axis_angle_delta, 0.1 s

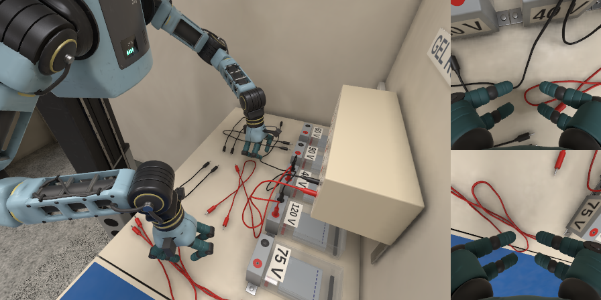R 279 -342 87, 14 0 -99, 99 6 14, 25, tips 19 -20 109, 19 20 109, -19 20 109, -19 -20 109. L 461 57 41, 18 -11 -98, -53 -85 0, 33, tips 19 25 109, 19 -24 109, -19 -25 110, -19 25 110. Base. Camera 386 -580 580, -6 78 -63, 100 7 -2

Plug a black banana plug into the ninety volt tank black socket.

right position: 0.0 0.0 0.0; gripper: 2.5; thumb: 0.0 -0.1 0.0; index: 0.0 0.0 0.0; middle: 0.0 0.0 0.0; ring: 0.0 0.0 0.0
left position: 0.0 0.0 2.7; rotation: 0.52 0.79 -0.32 0.1; gripper: 3.3; thumb: 0.0 0.0 0.0; index: 0.0 -0.1 0.0; middle: 0.0 0.0 0.0; ring: 0.0 0.0 0.0
base: 0.0 0.0 0.0
